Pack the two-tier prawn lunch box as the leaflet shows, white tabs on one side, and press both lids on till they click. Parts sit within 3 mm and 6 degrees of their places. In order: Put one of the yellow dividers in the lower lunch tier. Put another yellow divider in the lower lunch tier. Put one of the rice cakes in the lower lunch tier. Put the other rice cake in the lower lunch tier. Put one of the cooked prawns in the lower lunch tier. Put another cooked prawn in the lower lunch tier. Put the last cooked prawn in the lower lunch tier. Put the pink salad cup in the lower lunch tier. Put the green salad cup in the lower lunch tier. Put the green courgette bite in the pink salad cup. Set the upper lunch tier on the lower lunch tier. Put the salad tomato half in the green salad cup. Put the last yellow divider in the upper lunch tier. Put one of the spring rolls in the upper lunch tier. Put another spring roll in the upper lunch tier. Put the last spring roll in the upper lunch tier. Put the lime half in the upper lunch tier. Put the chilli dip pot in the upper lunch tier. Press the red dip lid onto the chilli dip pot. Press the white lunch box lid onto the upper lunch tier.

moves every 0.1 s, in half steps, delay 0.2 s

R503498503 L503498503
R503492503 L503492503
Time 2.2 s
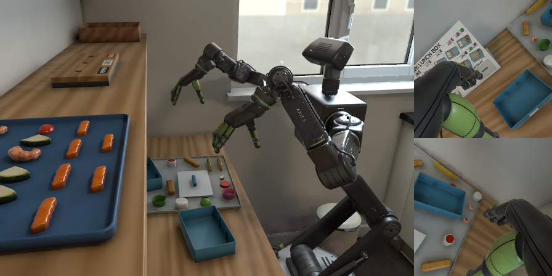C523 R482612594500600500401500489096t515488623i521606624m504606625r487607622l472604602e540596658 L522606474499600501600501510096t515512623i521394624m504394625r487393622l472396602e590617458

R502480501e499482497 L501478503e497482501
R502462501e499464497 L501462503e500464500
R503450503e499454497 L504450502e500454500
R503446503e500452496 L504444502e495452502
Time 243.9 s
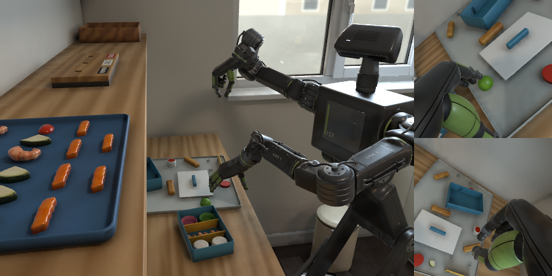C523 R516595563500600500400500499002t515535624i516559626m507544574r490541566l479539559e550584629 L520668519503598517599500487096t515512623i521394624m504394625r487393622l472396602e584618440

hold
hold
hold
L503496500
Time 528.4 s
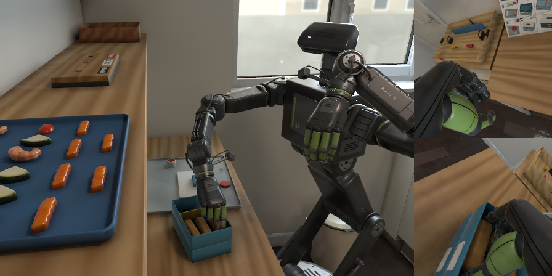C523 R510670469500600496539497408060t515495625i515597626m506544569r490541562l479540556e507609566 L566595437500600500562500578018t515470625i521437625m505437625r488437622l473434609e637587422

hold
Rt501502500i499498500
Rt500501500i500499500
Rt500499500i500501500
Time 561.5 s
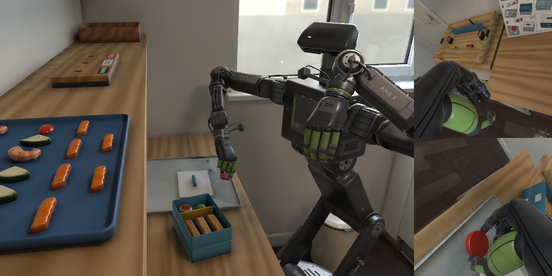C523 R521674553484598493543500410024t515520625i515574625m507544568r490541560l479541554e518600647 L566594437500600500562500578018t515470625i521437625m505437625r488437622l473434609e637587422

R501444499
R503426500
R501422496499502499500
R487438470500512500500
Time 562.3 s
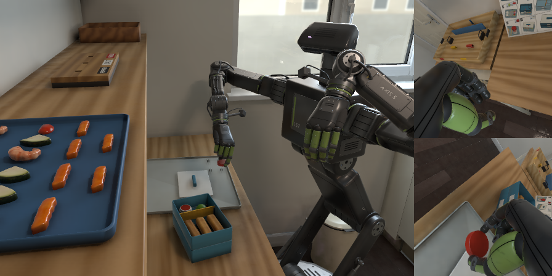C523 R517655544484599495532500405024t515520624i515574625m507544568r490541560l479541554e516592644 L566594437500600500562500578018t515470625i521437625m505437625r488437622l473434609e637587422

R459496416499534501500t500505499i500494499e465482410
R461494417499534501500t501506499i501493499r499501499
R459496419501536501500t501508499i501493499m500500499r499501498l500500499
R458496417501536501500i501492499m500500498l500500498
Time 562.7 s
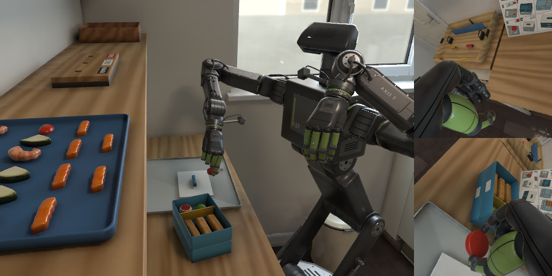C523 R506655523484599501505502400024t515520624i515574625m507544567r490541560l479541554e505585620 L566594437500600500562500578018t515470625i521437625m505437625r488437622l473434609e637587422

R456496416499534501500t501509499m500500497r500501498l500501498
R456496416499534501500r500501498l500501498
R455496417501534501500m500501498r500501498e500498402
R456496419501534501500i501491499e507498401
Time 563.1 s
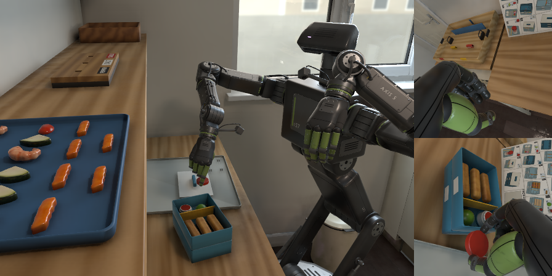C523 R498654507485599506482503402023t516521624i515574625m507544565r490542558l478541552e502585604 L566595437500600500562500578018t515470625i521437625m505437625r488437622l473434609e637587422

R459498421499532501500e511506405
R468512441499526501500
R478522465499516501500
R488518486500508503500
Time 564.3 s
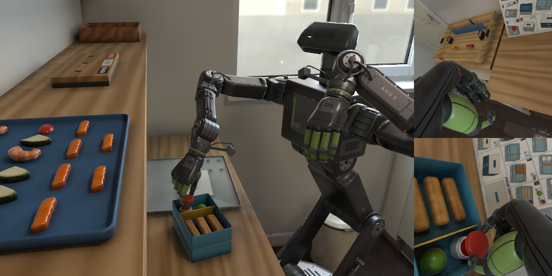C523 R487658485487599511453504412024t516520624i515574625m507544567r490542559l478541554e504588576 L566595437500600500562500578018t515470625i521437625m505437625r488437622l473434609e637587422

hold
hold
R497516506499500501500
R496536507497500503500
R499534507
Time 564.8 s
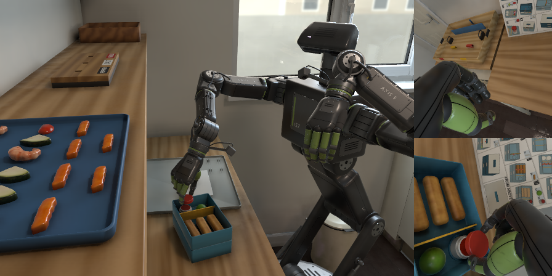C523 R486658485487599511453504412024t516520624i515574625m507544567r490542560l478541554e504589576 L566594437500600500562500578018t515470625i521437625m505437625r488437622l473434609e637586422

R501520504
R500510503
R501508501
R501510501
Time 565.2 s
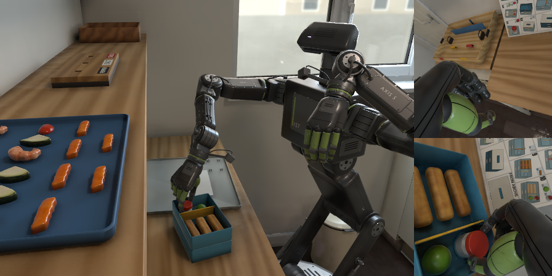C523 R486664486486599510453502412024t516520624i515574625m507544567r490542560l478541554e504592577 L566595437500600500562500578018t515470625i521437625m505437625r488437622l473434609e637586422

R501510504
hold
hold
R500500503
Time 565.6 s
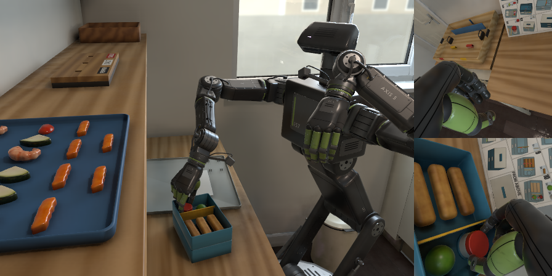C523 R486667486486599510453502412024t516520624i515574625m507544567r490542560l478541554e503594576 L566594437500600500562500578018t515470625i521437625m505437625r488437622l473434609e637587422

Rt499505499i501494499
Rt499507499i501493499m500500499
Rt500508499i501492499m500501498r500500499l501500499
R500498503t501509499i501492499r500501498l500501498
Rm500501498r500501497
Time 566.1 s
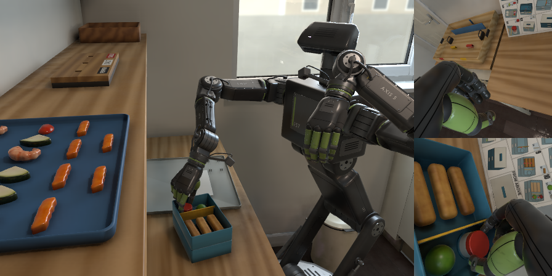C523 R486667486486599510453502412024t515520624i515574625m507544567r490542560l478541554e503594576 L566594437500600500562500578018t515470625i521437625m505437625r488437622l473434609e637586422

Rm500500498l500501498
Rt501507499i501493499
Rt501508499i501492499
Rt500505499i500495499
Rt500502500i500498500
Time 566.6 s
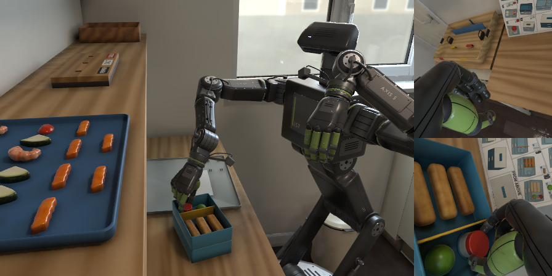C523 R486667486486599510453502412026t515519624i515575625m507545564r490542557l478542551e503594576 L566595437500600500562500578018t515470625i521437625m505437625r488437622l473434609e637587422

Rt500499500i500501500
Rt500497500i500503500
Rt500498500
hold
Rt500499500m500499504r500499502l500499501
Rm500500506r500499504l501498505
Rm500500506l500499504
Rm500500506r500497504l500499503
Rm500499505r500499505l500500502
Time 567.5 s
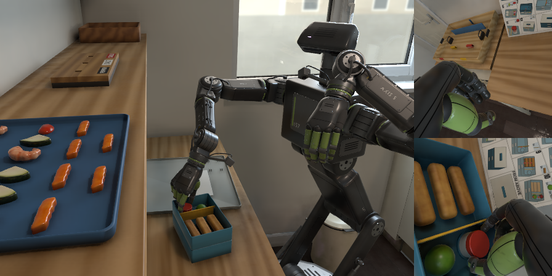C523 R486667486486599510453502412028t515517624i515577625m507544568r490541559l479540554e503594576 L566594437500600500562500578018t515470625i521437625m505437625r488437622l473434609e637587422

R503494503
R503484503r500501503l500500502
R500476503497500497500e501482504
R499478504494500492500r500500501l500500502e499490510
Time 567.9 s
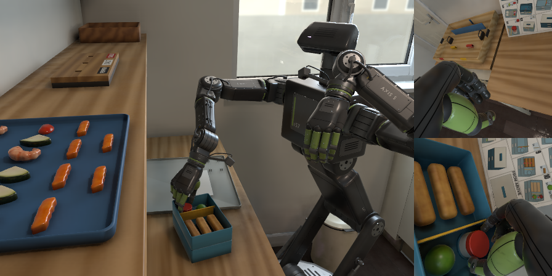C523 R486666486486599510453502412028t515517624i515577625m507543574r490540565l478540557e503593576 L566594437500600500562500578018t515470625i521437625m505437625r488437622l473434609e637587422

R499486504491500489500l501500501
R499492504493500490500l501500501
hold
Rl500499501
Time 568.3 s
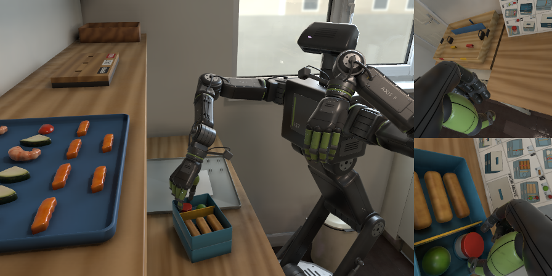C523 R486663486492599506453501412028t515517624i515577625m507543574r490540566l478540559e503592579 L566594437500600500562500578018t515470625i521437625m505437625r488437622l473434609e637587422

Rt500505500i500495500
hold
Ri500495500
Rt500504500i500495500
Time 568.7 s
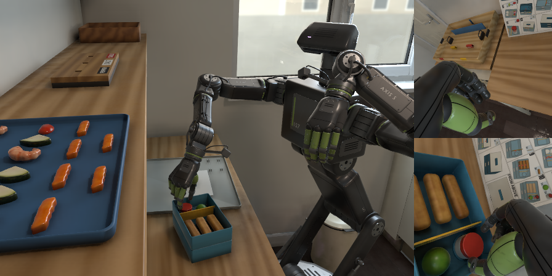C523 R486662486493600505453501412025t515519624i515574625m507543574r490540566l478539560e503592579 L566594437500600500562500578018t515470625i521437625m505437625r488437622l473434609e637587422

Rt500504500i500495500
Rt500504500i500495500
Rt500504500i500495500
Rt500504500i500495500
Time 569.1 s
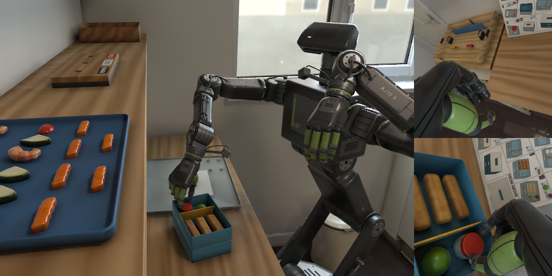C523 R486663486493600505453501412017t515524624i515568625m507543574r490540566l478539560e503592579 L566594437500600500562500578018t515470625i521437625m505437625r488437622l473434609e637587422

Rt500504500i500495500
Rt500504500i501495500
Rt500504500i501495500
Rt500504500i501495500
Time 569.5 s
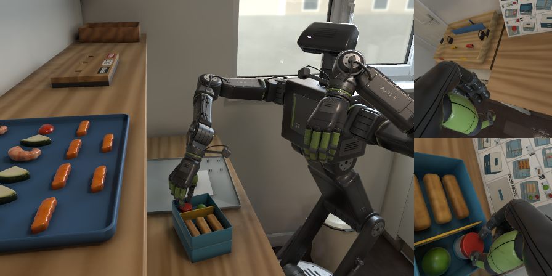C523 R486663486493600505453501412009t515529624i515563625m507543574r490540566l478539560e503592579 L566594437500600500562500578018t515470625i521437625m505437625r488437622l473434609e637587422

Rt500504500i500495500
Rt500505500i500495500
Rt500505500i501495500
Rt500505500i501495500
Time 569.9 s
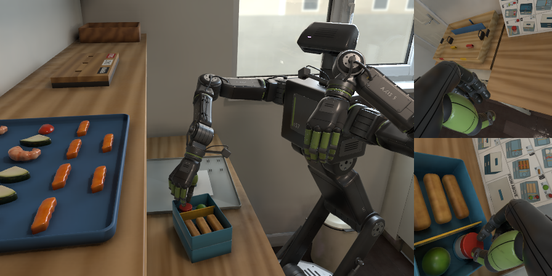C523 R486663486493600505453501412001t515534624i516557626m507543574r490540566l478539560e503592579 L566594437500600500562500578018t515470625i521437625m505437625r488437622l473434609e637587422

Rt500505500
Rt500505500
Rt500501499i500498499
Rt500509497i501490497m500500499r500500499l501500499
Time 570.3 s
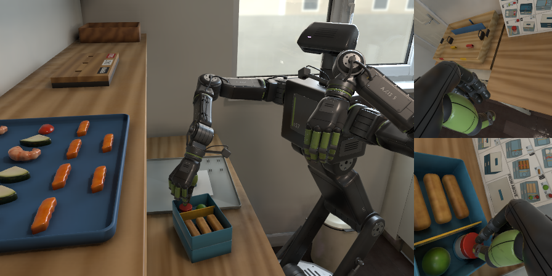C523 R486663486493600505453501412000t515539625i517552626m507543574r490540566l478539560e503592579 L566594437500600500562500578018t515470625i521437625m505437625r488437622l473434609e637587422

Rt501518493i503481492m500500497r500500497l501500497
Rt503527488i505473486
Rt504527487i506472485m500500497r500500497l501500497
R503498503m500500497r500500497l501500497
Rm500500497r500500497
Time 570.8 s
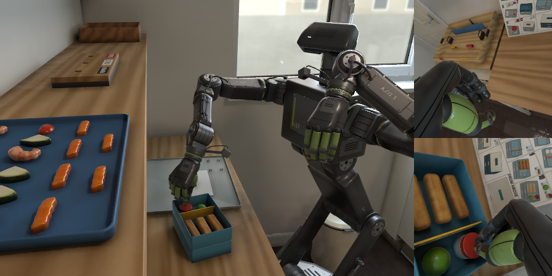C523 R486663486493600505453501412000t514542624i517550625m507543571r490540564l479539557e503592579 L566594437500600500562500578018t515470625i521437625m505437625r488437622l473434609e637587422

R503498503m500500497r500500497l500500498
Rm500500497r500500497l500500498
Rm500500497l500501498
Rm500500497r500501498
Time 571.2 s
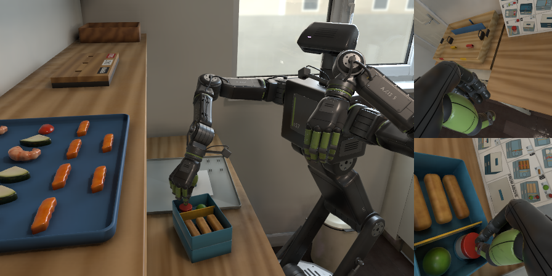C523 R486663486493600505453501412000t513542624i517550625m507543567r491540560l479539554e503592579 L566594437500600500562500578018t515470625i521437625m505437625r488437622l473434609e637587422

R500500503l500501499
R500504503m500501498r499501499l500501499
R501506501r499501499
R503506503m500501499l500501499
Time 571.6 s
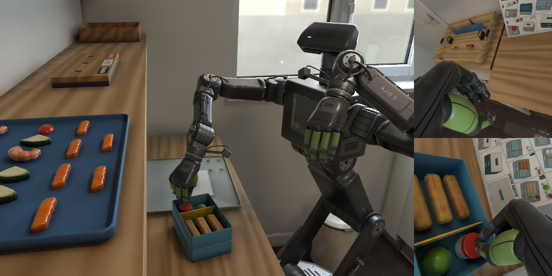C523 R486663486493600505453501412000t513542624i517550625m507543564r491541558l479540552e503593579 L566594437500600500562500578018t515470625i521437625m505437625r488437622l473434609e637587422

R501504504m500501499r500501499
Rr500501499
Rr500502499
hold
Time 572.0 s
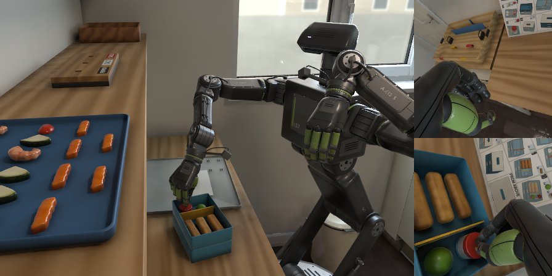C523 R486664486493600505453501411000t513542624i517550625m507545562r490543556l478541551e503593579 L566594437500600500562500578018t515470625i521437625m505437625r488437622l473434609e637587422

hold
R500504503
R501510504
R501514504
R503518506
R503522506
R502526507
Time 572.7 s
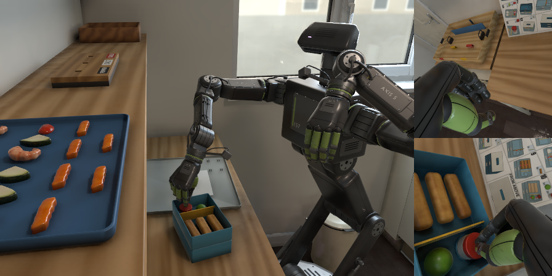C523 R486664486493600504453500412000t513542624i517549625m507545562r490543556l478541551e503594579 L566594437500600500562500578018t515470625i521437625m505437625r488437622l473434609e637587422

hold
hold
R503514506
R503500506
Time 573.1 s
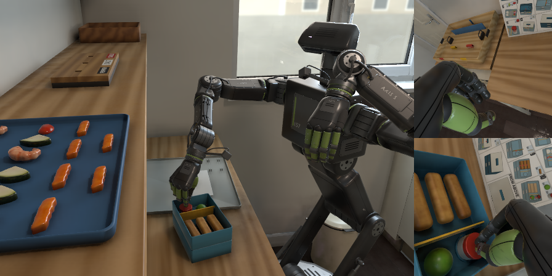C523 R486664486492600504453500412000t513542624i517549625m507545562r490543556l478541551e503594579 L566594437500600500562500578018t515470625i521437625m505437625r488437622l473434609e637587422

R501488504
R501478504
R503478503
R503488503
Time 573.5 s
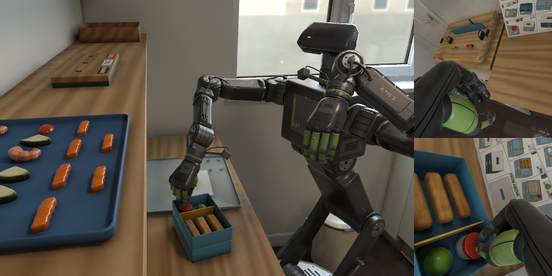C523 R486662486493600505453501412000t513542624i517549625m507545562r490543556l478541551e503593580 L566595437500600500562500578018t515470625i521437625m505437625r488437622l473434609e637587422

hold
hold
hold
hold
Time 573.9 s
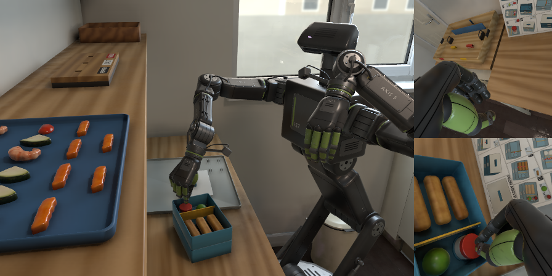C523 R486661486493600505453501412000t513542624i517549625m507545562r490543556l478541551e503592580 L566594437500600500562500578018t515470625i521437625m505437625r488437622l473434609e637587422

R503472508t505523489i504477488m500500501r500500501l500500501e501480504
R503450517500504500500t504508496i502492496m500499505r500499502l500500503
R503458548499516499500t503491500i499511500m500497508r500499505l501498507
R505484578497528497500t502485501i497517500m500499507r500498505l500499505
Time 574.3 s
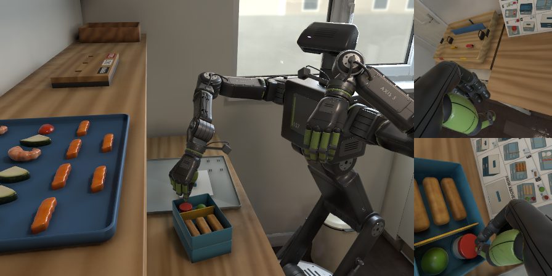C523 R486657486493600505453501412000t513542623i517549625m507545563r490543556l478541551e503591580 L566594437500600500562500578018t515470625i521437625m505437625r488437622l473434609e637587422

R506498592497534497500m499500506
R506502595499534499500m500500502r500500502l500500502e498488565
R506502592499534499500m500500502r500500502e501490565
R507500590497534497500m500500502r500500502e504496565
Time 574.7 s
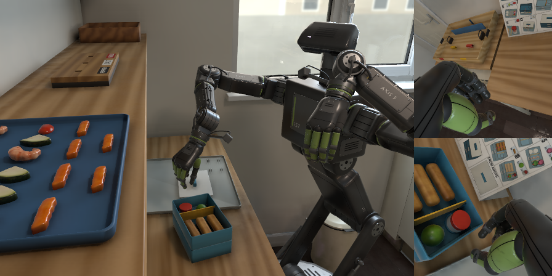C523 R487654505495600504433500426012t515528624i515566625m506543572r490541562l478540557e502585596 L566594437500600500562500578018t515470625i521437625m505437625r488437622l473434609e637587422

R507502593499534496500r500500502l501500501e507498565
R506502595500534497500r500500502
R507502593499534499500l500499501
R507504593499534499500r500499501
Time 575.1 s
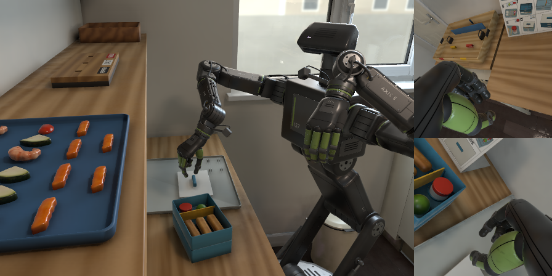C523 R488655525498600503416500445014t515527624i515567625m506543574r490541565l479540559e503585612 L566594437500600500562500578018t515470625i521437625m505437625r488437622l473434609e637587422

R504502593499534499500r500499501
R506502592499534499500e521506565
R508502592499534499500e525504566
R507506588499532499500e526512562
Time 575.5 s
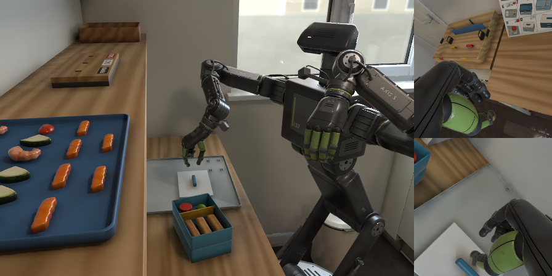C523 R489655542499600501406500466014t515527624i515567625m506543574r490540566l478539560e506587623 L566594437500600500562500578018t515470625i521437625m505437625r488437622l473434609e637587422

R504526562499522499500e518520542
R502540533500512500500e503520514
R502530513
hold
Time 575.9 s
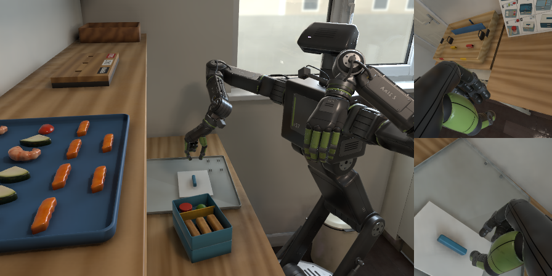C523 R490661558500600500401500486014t515527624i515567625m506543574r490540566l478539560e511591636 L566594437500600500562500578018t515470625i521437625m505437625r488437622l473434609e637587422

R501500501
hold
R501500501
R500516492
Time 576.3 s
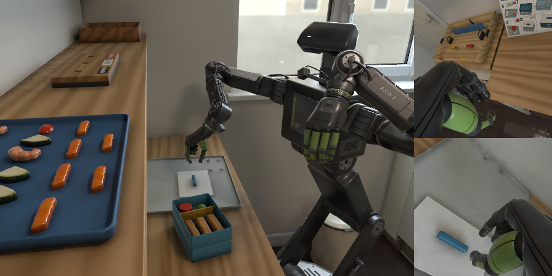C523 R490662559500600500401500486014t515527624i515567625m506543574r490540566l478539560e511591636 L566595437500600500562500578018t515470625i521437625m505437625r488437622l473434609e637587422

R498536482
R495550476
R495554476
R500550486
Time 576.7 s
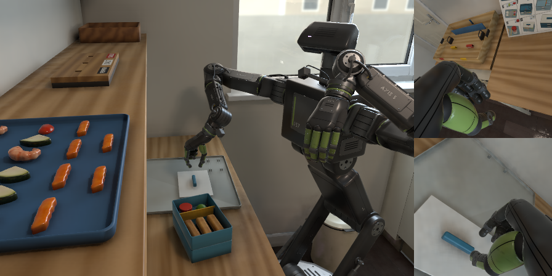C523 R489669555500600500401500486014t515527624i515567625m506543574r490540566l478539560e508594631 L566594437500600500562500578018t515470625i521437625m505437625r488437622l473434609e637587422

R501540496e491514480
R501530501
R501520501
R501510501
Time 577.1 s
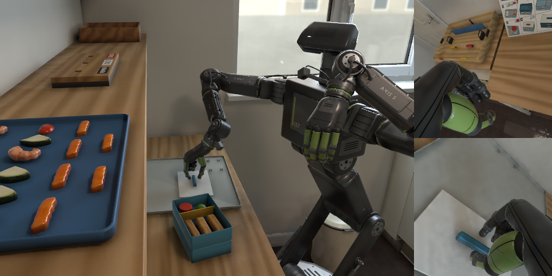C523 R489678553500600500401500486014t515527624i515567625m506543574r490540566l478539560e506598627 L566594437500600500562500578018t515470625i521437625m505437625r488437622l473434609e637587422

hold
hold
Rt500505500i500496500
hold
Rt500505500i500496500
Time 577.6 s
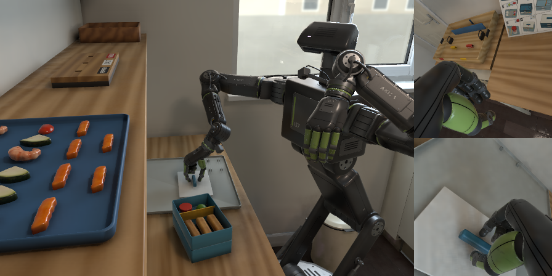C523 R489680553500600500401500486014t515527624i515567625m506543574r490540566l478539560e505599626 L566594437500600500562500578018t515470625i521437625m505437625r488437622l473434609e637587422

Rt500504500i501496500
Rt500504500i501496500
Rt500504500i501496500
Rt499500500i500495500
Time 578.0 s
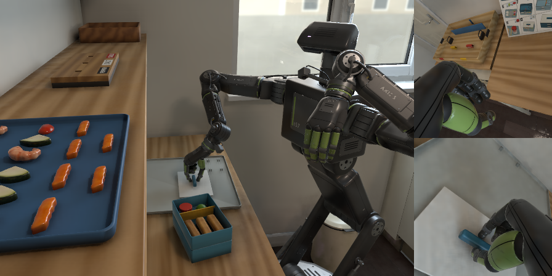C523 R489680553500600500401500486005t515533624i516562625m506543574r490540566l478539560e505599626 L566594437500600500562500578018t515470625i521437625m505437625r488437622l473434609e637587422

Rt500506498i500495498
Rt501517494i502485494m500500497r500500498l501501498
Rt503527489i504477489r500500497
Rt504527488i505475488m500500497r500500497l501501497
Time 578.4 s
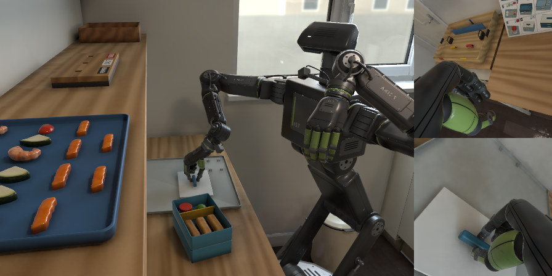C523 R489680553500600500401500486003t515534624i516559625m506543574r490540566l478539560e505599626 L566594437500600500562500578018t515470625i521437625m505437625r488437622l473434609e637587422

Rt504527488m500500497r500500497
Ri502475488m500500497r500500497l500500498
Rm500500497r500500497l500500498
Rm500500497r500500497l500500498
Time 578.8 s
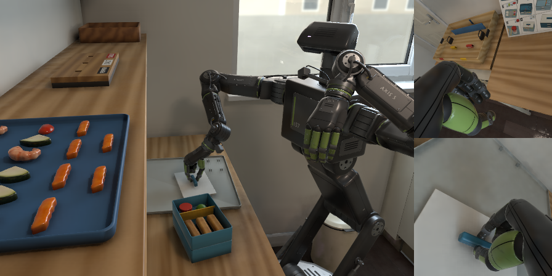C523 R489680553500600500401500486000t513536624i516558625m506544569r490540562l479540556e505599626 L566594437500600500562500578018t515470625i521437625m505437625r488437622l473434609e637587422

hold
Rm500500497r500501497l500501498
hold
Rt506526488m500500497l500501498
R500496500
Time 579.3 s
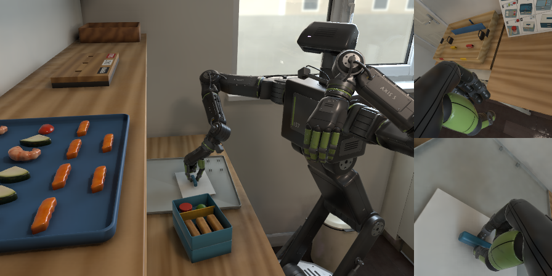C523 R489680553500600500401500486000t514536624i516558625m507544565r490541558l478541553e505599626 L566594437500600500562500578018t515470625i521437625m505437625r488437622l473434609e637587422

Rm500501498r499501499l500501498
hold
R501498501
R501492501r500502499
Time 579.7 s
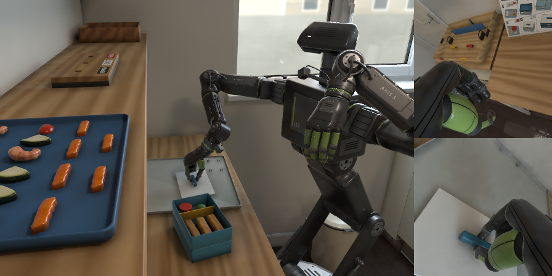C523 R489680553500600500401500486001t514536624i516558625m507545563r490541556l478542551e505599626 L566594437500600500562500578018t515470625i521437625m505437625r488437622l473434609e637587422

R503482503
R503466503
R501452501
R501456501
R501476501
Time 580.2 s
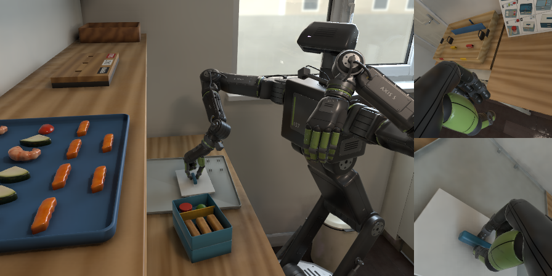C523 R489675553500600500401500486001t514536624i516558625m507545563r490543556l478542550e506596628 L566594437500600500562500578018t515470625i521437625m505437625r488437622l473434609e637587422

hold
hold
hold
hold
hold
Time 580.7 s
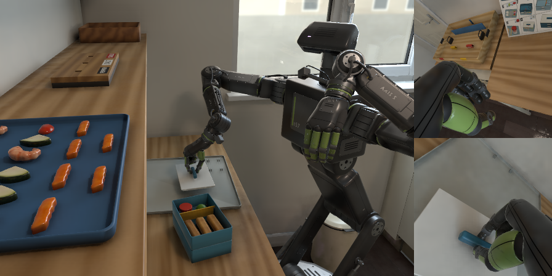C523 R489671553500600500401500486001t514536624i516558625m507545563r490543556l478542550e507595628 L566594437500600500562500578018t515470625i521437625m505437625r488437622l473434609e637587422

Rt507526489
hold
hold
R501470501
R503440500t503527489e507468510
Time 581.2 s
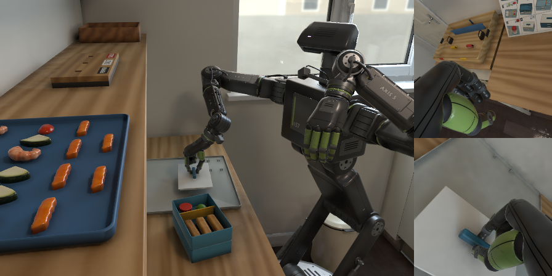C523 R489671553500600500401500486001t518536624i516558625m507545563r490543556l478542550e507595628 L566594437500600500562500578018t515470625i521437625m505437625r488437622l473434609e637587422

R503422500e510458510
R503420494t501526488e509462506
R505440460500498500500e492468468
R506466425500494500500e478474425
